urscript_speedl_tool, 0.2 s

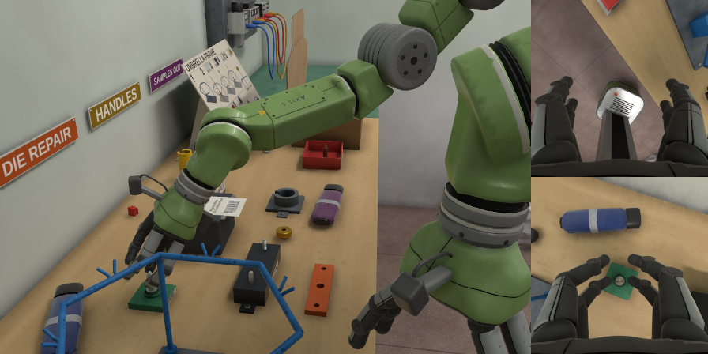R -210 459 697, -57 81 -11, -20 0 98, 24, tips 19 -21 147, 18 20 146, -18 20 147, -18 -20 147. L 140 344 343, -10 100 1, -62 -7 78, 126, tips 18 74 147, 18 -74 147, -18 -74 147, -18 74 147. Base. Camera 522, -1 40 92, 100 3 0

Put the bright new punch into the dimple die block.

speedl(in_tool([-0.019, -0.004, 0.028, 0.00, 0.00, 0.00]), a=5) # right
rq_move(205) # right
set_thumb([0.000, 0.000, 0.000]) # right
set_index([0.000, 0.000, 0.000]) # right
set_middle([0.000, 0.000, 0.000]) # right
set_ring([0.000, 0.000, 0.000]) # right
speedl(in_tool([0.000, 0.000, 0.000, 0.00, 0.00, 0.00]), a=5) # left
rq_move(0) # left
set_thumb([0.000, 0.000, 0.000]) # left
set_index([0.000, 0.000, 0.000]) # left
set_middle([0.000, 0.000, 0.000]) # left
set_ring([0.000, 0.000, 0.000]) # left
set_base([0.000, 0.000, 0.00])
